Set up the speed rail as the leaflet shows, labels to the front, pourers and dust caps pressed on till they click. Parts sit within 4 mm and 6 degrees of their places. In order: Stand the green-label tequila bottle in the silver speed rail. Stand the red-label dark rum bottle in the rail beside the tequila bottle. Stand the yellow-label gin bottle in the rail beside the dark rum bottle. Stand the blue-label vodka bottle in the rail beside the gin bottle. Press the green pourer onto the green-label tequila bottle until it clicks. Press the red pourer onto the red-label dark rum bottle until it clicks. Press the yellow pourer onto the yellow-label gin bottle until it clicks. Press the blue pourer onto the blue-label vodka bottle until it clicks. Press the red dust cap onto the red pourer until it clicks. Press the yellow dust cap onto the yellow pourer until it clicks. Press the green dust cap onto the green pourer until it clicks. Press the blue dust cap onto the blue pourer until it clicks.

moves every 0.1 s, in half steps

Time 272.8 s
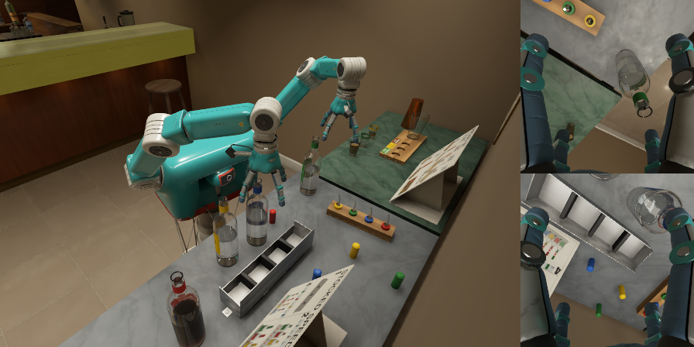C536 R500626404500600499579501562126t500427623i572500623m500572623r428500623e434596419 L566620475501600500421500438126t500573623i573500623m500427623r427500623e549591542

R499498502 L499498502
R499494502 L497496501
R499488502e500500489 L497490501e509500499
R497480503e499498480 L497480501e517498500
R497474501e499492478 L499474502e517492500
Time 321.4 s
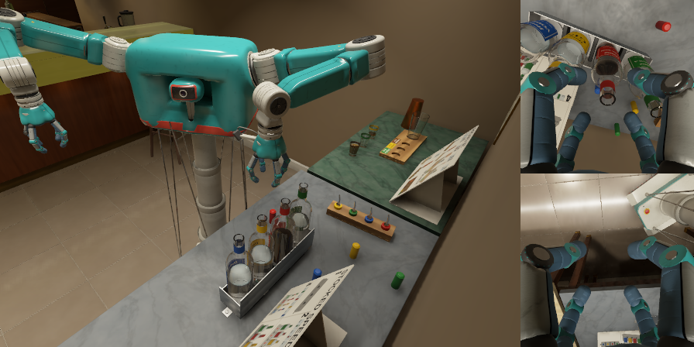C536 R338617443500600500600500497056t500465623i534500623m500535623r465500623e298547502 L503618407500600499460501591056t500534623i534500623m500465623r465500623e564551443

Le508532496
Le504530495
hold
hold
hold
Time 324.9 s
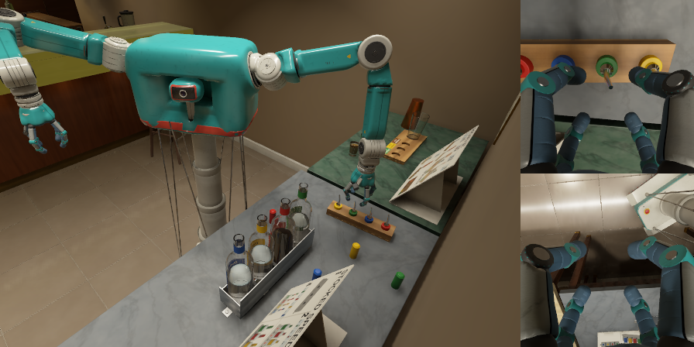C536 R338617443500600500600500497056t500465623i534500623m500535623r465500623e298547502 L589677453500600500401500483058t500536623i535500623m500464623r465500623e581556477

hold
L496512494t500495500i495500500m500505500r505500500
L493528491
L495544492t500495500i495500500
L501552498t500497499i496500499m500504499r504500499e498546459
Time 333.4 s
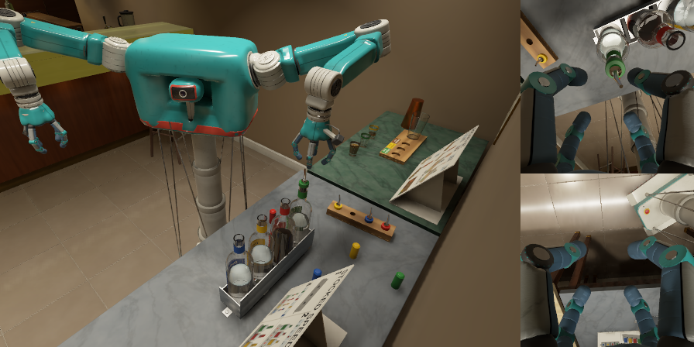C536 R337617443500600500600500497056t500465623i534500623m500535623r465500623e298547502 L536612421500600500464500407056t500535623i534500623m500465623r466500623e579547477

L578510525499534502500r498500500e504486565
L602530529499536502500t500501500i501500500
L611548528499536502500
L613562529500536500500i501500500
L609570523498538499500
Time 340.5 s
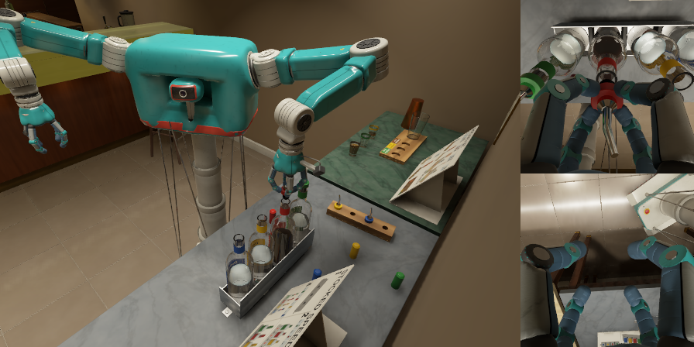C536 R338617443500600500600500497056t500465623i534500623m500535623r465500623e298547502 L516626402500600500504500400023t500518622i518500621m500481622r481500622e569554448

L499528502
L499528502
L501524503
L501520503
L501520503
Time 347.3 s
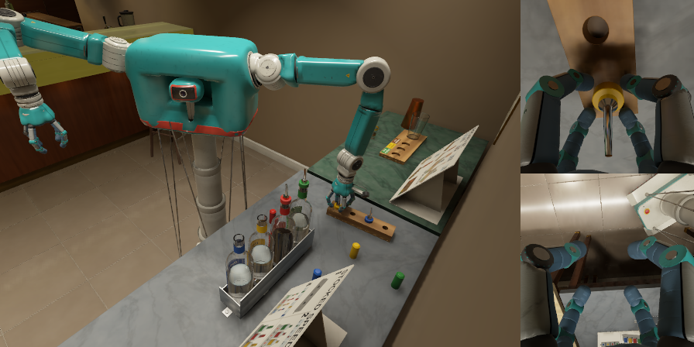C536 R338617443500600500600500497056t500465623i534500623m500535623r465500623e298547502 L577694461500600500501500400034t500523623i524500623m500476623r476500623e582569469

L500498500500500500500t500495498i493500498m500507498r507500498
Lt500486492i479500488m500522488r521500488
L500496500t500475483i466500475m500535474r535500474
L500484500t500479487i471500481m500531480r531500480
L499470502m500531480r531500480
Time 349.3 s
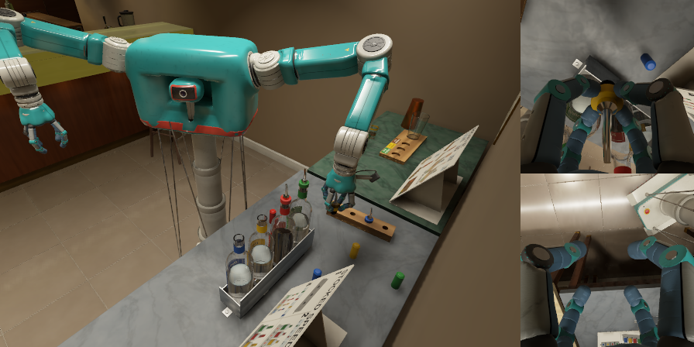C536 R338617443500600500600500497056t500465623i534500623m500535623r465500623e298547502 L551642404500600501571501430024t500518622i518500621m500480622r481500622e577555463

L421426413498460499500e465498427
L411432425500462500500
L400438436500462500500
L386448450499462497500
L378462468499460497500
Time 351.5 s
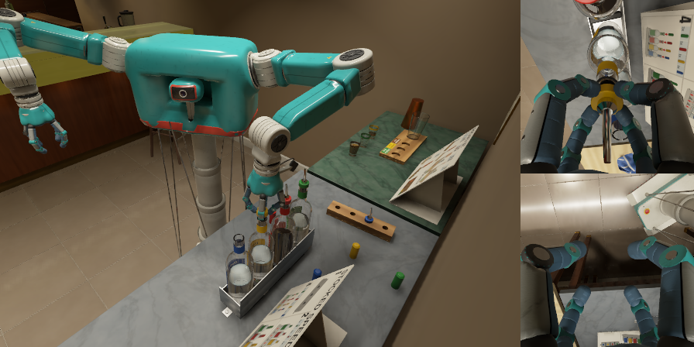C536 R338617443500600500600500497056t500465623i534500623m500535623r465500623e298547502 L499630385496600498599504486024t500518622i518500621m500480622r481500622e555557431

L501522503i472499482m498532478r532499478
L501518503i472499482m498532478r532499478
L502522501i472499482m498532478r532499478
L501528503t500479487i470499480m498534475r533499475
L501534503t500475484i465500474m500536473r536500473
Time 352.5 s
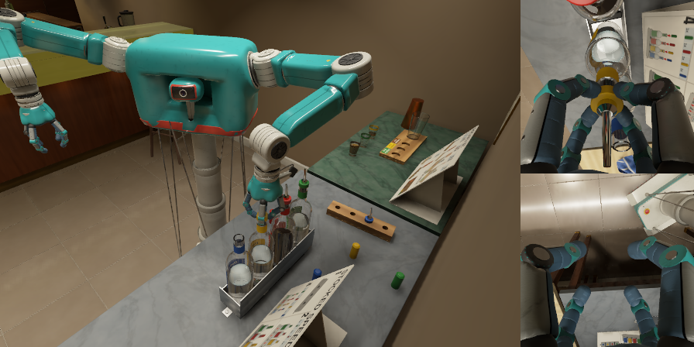C536 R338617443500600500600500497056t500465623i534500623m500535623r465500623e298548502 L499634386495600497599504486023t500517620i517500620m500480621r481500622e555559431

L500492500
Lt500474482i464500471m500538470r538500470
Lt500477485i467500475m500535474r535500474
Lt500476484i466500474m500536473r536500473
L500492500t500487493i480500489m500521489r521500489
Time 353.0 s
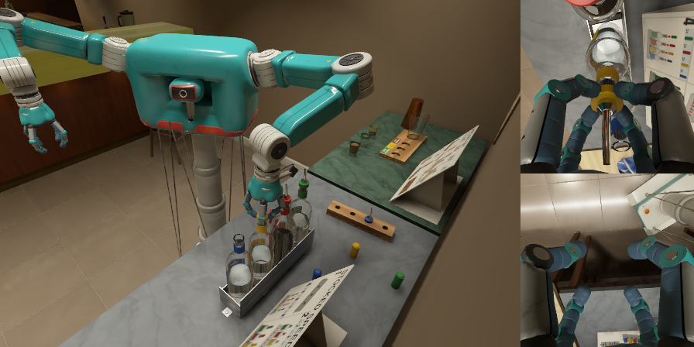C536 R338617443500600500600500497056t500465623i534500623m500535623r465500623e298547502 L499634385495600498599504486023t500517621i517500621m500480622r481500622e555559431

L499490502t500499500i499500500m500501500r501500500
L499480502500502500500t500501500i501500500m500499500r499500500
L499468502500508500500t500502500i502500500m500498500r498500500
L499446502498514499500t500503499i503500499m500498499r497500499
L501428503499522497500t500509500i509500500m500492500r491500500
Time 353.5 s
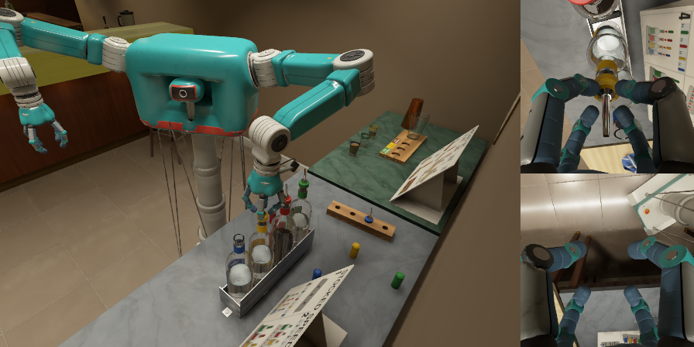C536 R338617443500600500600500497056t500465623i534500623m500535623r465500623e298547502 L499627385496600497598504480028t500520621i520500621m500478622r478500622e555556432

L501424503501528498500t500514501i514500501m500487500r487500500
L504438501501530498500t500512502i513500502m500488501r489500501
L519456507500530500500t500508502r492500501e511480517
L543466516500530500500t500504501i505500501
L573474529500530500500
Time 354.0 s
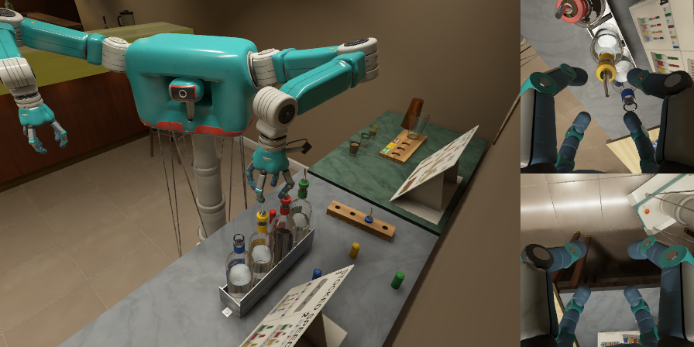C536 R337617443500600500600500497056t500465623i534500623m500535623r465500623e298547502 L504612387497600498589502454055t500534623i534500623m500465623r466500623e558550437

L601484539500530500500
L618500545500530500500t500501500i501500500
L623516549499530497500
L620532550499530497500
L614546550500532500500
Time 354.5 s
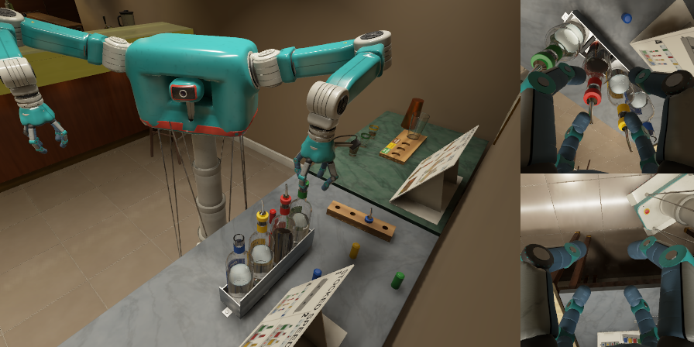C536 R338617443500600500600500497056t500465623i534500623m500535623r465500623e298547502 L534615398498600498573500432057t500535623i535500623m500465623r465500623e574550459

L607560552500532500500
L600572552501530498500
L593578553501530498500
L586584555498530499500
L584586556498530499500
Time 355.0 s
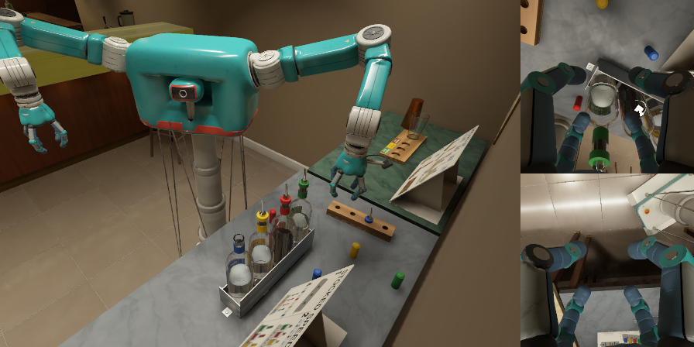C536 R338617443500600500600500497056t500465623i534500623m500535623r465500623e298547502 L561635412498600499550500414057t500536623i535500623m500465623r465500623e580551476

L583586558499530497500
L582586560501530498500
L581586564501532498500
L583582565498532499500
L585578565498530499500
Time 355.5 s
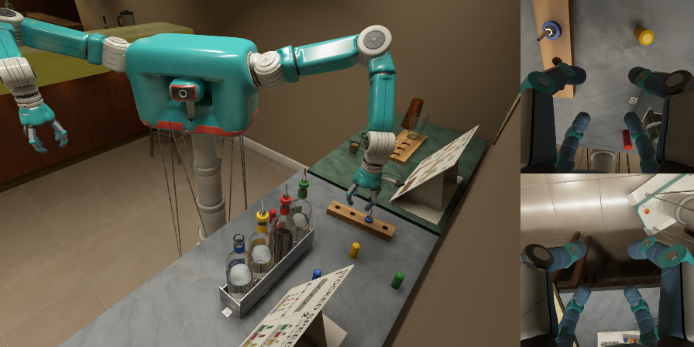C536 R338617443500600500600500497056t500465623i534500623m500535623r465500623e298547502 L583659428499600499524500403057t500536623i535500623m500465623r465500623e581552478

L583572565501530498500
L576564560501528498500
L563548549499524497500
L545532534499516497500
L525516520500508500500
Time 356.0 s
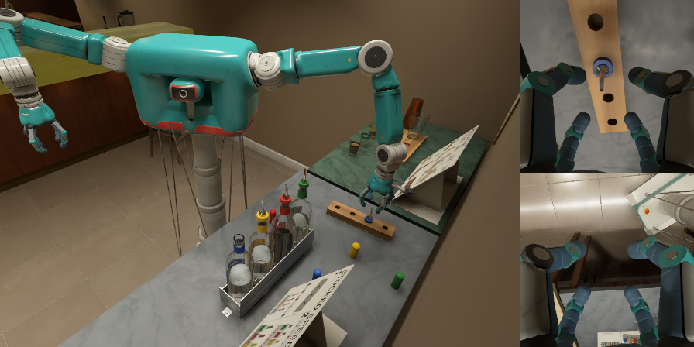C536 R338617443500600500600500497056t500465623i534500623m500535623r465500623e298547502 L601675442500600499502499400057t500536623i535500623m500465623r465500623e581559473

L510506508500504500500
hold
hold
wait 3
L499498502
hold
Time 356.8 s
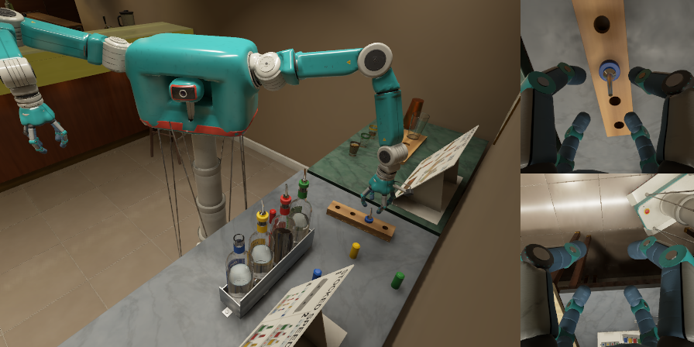C536 R338617443500600500600500497056t500465623i534500623m500535623r465500623e298547502 L603676443500600499500499400057t500536623i535500623m500465623r465500623e581560472

L499498502
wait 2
L496512499t500496500i496500500m500504500r504500500
L494528498502500501500t500495500i495500500m500505500r505500500
L496544499t500495500i495500500r505500500
L498554499t500497499i495500499m500505499r505500499
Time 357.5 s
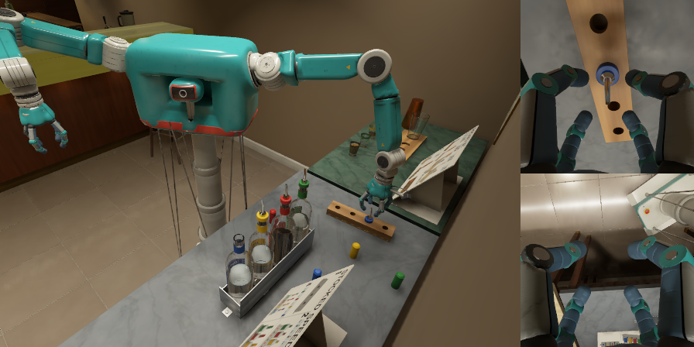C536 R338617443500600500600500497056t500465623i534500623m500535623r465500623e298547502 L602682443500600500501500400049t500531623i531500623m500469623r469500623e581564469

L499552502t500488496i482500494m500517494r518500494
L501542503t500496499i494500499m500505499r506500499
L501528503t500491498i487500496m500513496r513500496
L500518500t500505502i508500503m500492503r492500503
L500508500
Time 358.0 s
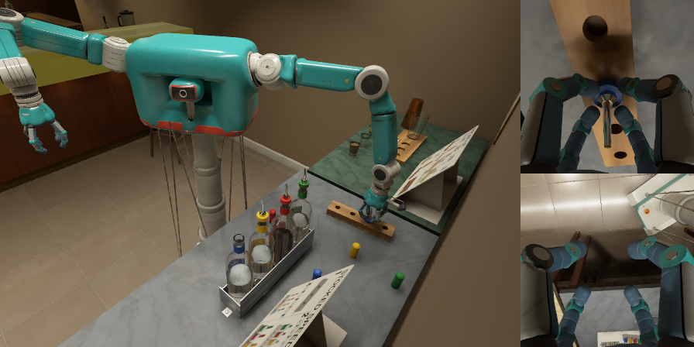C536 R338617443500600500600500497056t500465623i534500623m500535623r465500623e298547502 L601693443499600500501500400029t500523621i519500620m500480620r481500620e581574465

Lr490500503
Lt500503501
hold
Lt500497500i496500500m500504500r504500500
L500500500499500497500t500488500i488500500m500511500r512500500
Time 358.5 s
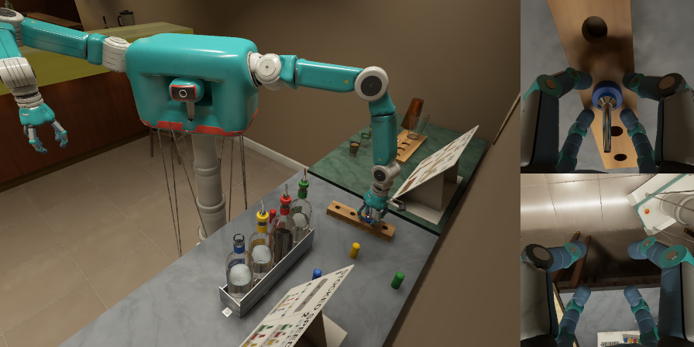C536 R338617443500600500600500497056t500465623i534500623m500535623r465500623e298547502 L602693443500600500501500400041t500527623i527500623m500473623r473500623e581574465

L499504502m500511500r512500500
Lt500497499i494500498m500505498r506500498
Lt500487493i480500489m500520490r520500489
L500500500t500478486i468500478m500532479r532500478
L500496500t500471480i461500468m500539469r539500468
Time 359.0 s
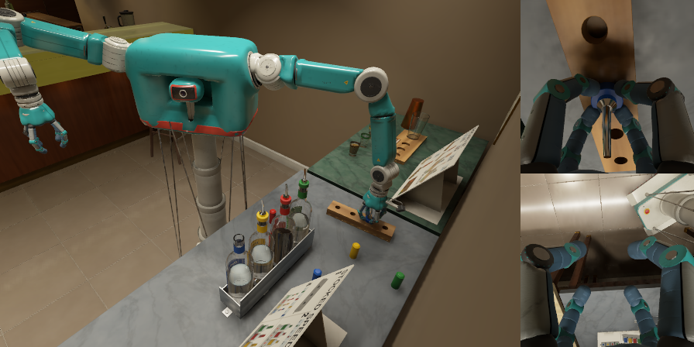C536 R338617443500600500600500497056t500465623i534500623m500535623r465500623e298547502 L601694443501600500501500400024t500518621i519500622m500481622r481500622e580575464

L500484500t500471479i460500466m500540467r540500466
L500470500r540500466
L499464502
L498462499500498500500
L491464490500494500500
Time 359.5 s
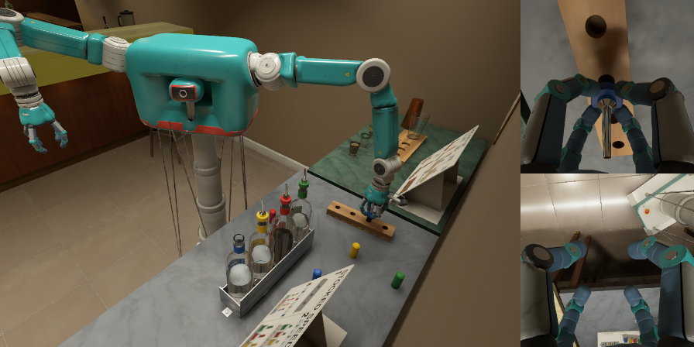C536 R338617443500600500600500497056t500465623i534500623m500535623r465500623e298547502 L601687442501600500502500400023t500518621i518500622m500481621r482500622e581568466

L480468478500488500500
L461460456499478502500
L444448437499470502500
L431440426500468500500
L425436419502468501500
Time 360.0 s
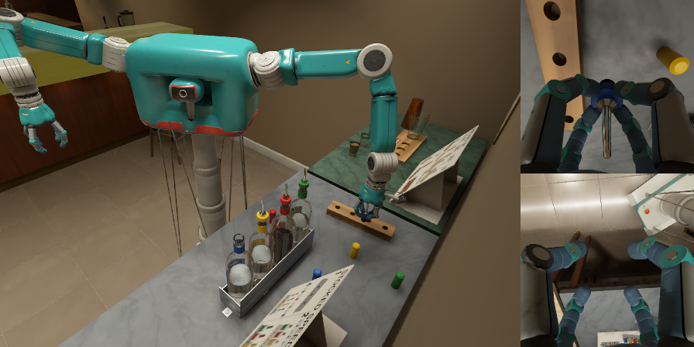C536 R338617443500600500600500497056t500465623i534500623m500535623r465500623e298547502 L587674427500600500524500403023t500518621i518500622m500481621r482500622e580560466

L422434416502466501500
L420434417500466500500
L419434419500466500500
L417434418500466500500
L416436420500466500500
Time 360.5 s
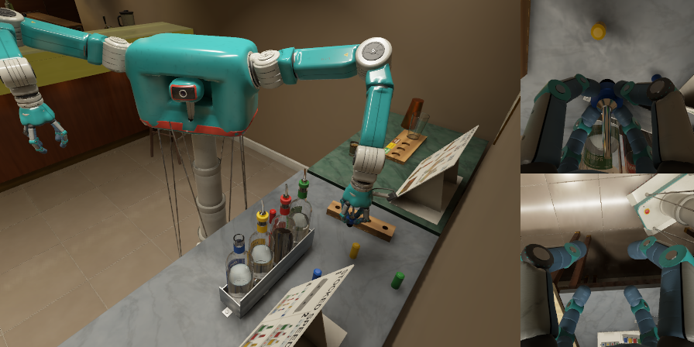C536 R338617443500600500600500497056t500465623i534500623m500535623r465500623e298547502 L566656405500600500553500415023t500518621i518500622m500481621r482500622e577557461

L414438421500468500500
L413436423500468500500
L411436425500466500500
L407438428500466500500
L406440431500468500500
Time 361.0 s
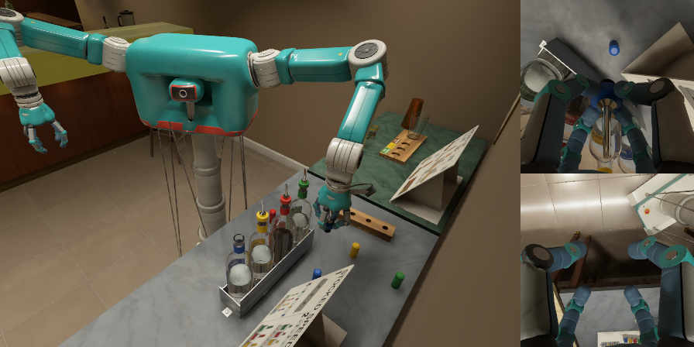C536 R338617443500600500600500497056t500465623i534500623m500535623r465500623e298547502 L541639384500600500576500435023t500518621i518500622m500481621r482500622e568555446

L403442434500468500500
L398442437498466499500
L393446444498466499500
L388452452500468500500
L382460463500468500500
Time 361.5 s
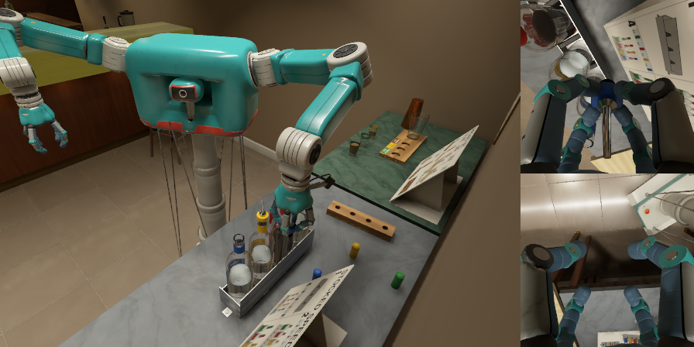C536 R338617443500600500600500497056t500465623i534500623m500535623r465500623e298547502 L512625369500600501592500461023t500518621i518500622m500481621r482500622e551553430

L377470474498468499500
L385484490498470499500e423488461
L399498503500472500500
L428504512500480500500
L455506513500488500500
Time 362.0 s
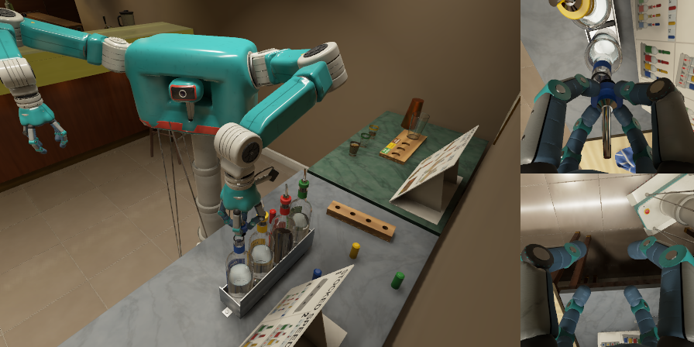C536 R337617443500600500600500497056t500465623i534500623m500535623r465500623e298547502 L485624368500600501599500484023t500518621i518500622m500481621r482500622e533551420

L480502508
L494500504
hold
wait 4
L504496501
hold
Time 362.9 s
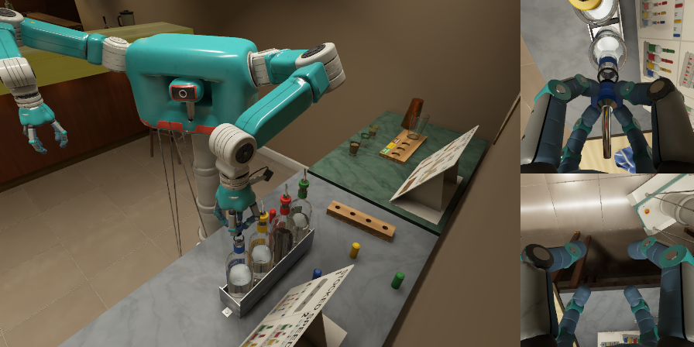C536 R338617443500600500600500497056t500465623i534500623m500535623r465500623e298547502 L484624368500600501599500485023t500518621i518500622m500481621r482500622e531551419

hold
hold
L501502503
L503506503
L503512503
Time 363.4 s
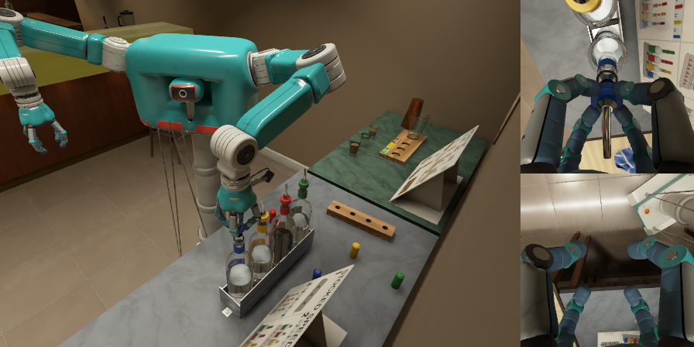C536 R338617443500600500600500497056t500465623i534500623m500535623r465500623e298547502 L484626369500600501599500485023t500518621i518500622m500481621r482500622e532552419

L503516503
L501522503
L499526502
L499524502
L501520503
